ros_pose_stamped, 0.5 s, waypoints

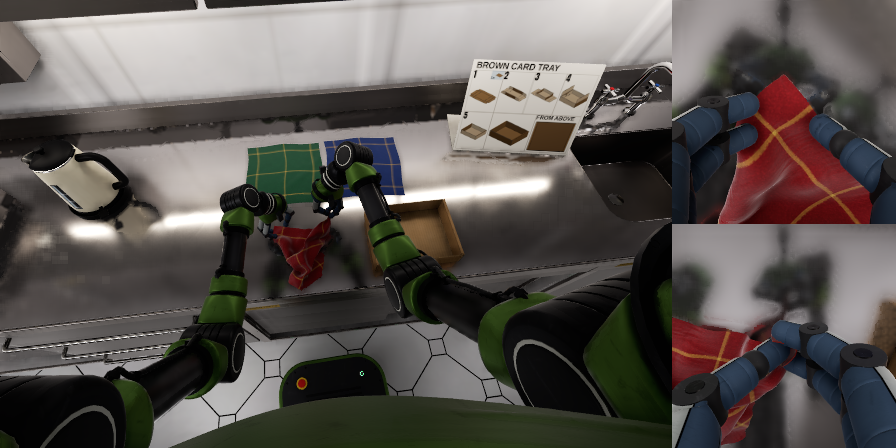R 584 -58 68, 0 0 -100, 14 -99 0, 0, tips 0 -5 145, 12 1 146, -12 5 147. L 573 102 25, 0 0 -100, 55 -84 0, 34, tips 0 26 146, 12 -25 147, -12 -25 146. Base. Camera 100 -9 873, 48 -7 -88, -15 -99 0
right_pose: {position: {x: 0.5838, y: -0.0582, z: 0.0675}, orientation: {x: 0.998, y: 0.070, z: 0.000, w: 0.002}}
right_gripper: {position: 0.0000}
right_thumb: {thumb_x: 0.0000, thumb_y: -0.0047, thumb_z: 0.1449}
right_index: {index_x: 0.0115, index_y: 0.0009, index_z: 0.1459}
right_middle: {middle_x: -0.0115, middle_y: 0.0047, middle_z: 0.1475}
left_pose: {position: {x: 0.5732, y: 0.1019, z: 0.0251}, orientation: {x: -0.958, y: -0.286, z: 0.001, w: 0.002}}
left_gripper: {position: 0.0337}
left_thumb: {thumb_x: 0.0000, thumb_y: 0.0259, thumb_z: 0.1456}
left_index: {index_x: 0.0115, index_y: -0.0248, index_z: 0.1467}
left_middle: {middle_x: -0.0115, middle_y: -0.0250, middle_z: 0.1465}
base: {forward: 0.0000, left: 0.0000, turn_left: 0.000}

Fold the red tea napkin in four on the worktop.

right_pose: {position: {x: 0.5837, y: -0.0582, z: 0.0675}, orientation: {x: 0.997, y: 0.077, z: 0.000, w: 0.002}}
right_gripper: {position: 0.0005}
right_thumb: {thumb_x: 0.0000, thumb_y: 0.0246, thumb_z: 0.1253}
right_index: {index_x: 0.0115, index_y: -0.0209, index_z: 0.1327}
right_middle: {middle_x: -0.0115, middle_y: -0.0219, middle_z: 0.1318}
left_pose: {position: {x: 0.5726, y: 0.1016, z: 0.0170}, orientation: {x: -0.957, y: -0.289, z: 0.000, w: 0.001}}
left_gripper: {position: 0.0336}
left_thumb: {thumb_x: 0.0000, thumb_y: 0.0253, thumb_z: 0.1453}
left_index: {index_x: 0.0115, index_y: -0.0243, index_z: 0.1462}
left_middle: {middle_x: -0.0115, middle_y: -0.0258, middle_z: 0.1459}
base: {forward: 0.0001, left: 0.0005, turn_left: 0.000}
